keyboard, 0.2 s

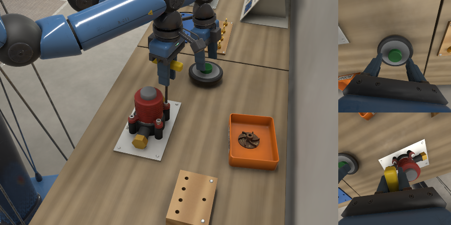R 3 552 702, 0 100 0, -47 0 -88, 22. L 129 639 899, 13 99 -9, 55 0 83, 66. Base. Camera 711, 1 70 72, 100 -2 0

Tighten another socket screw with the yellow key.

R> f1 q7 x22
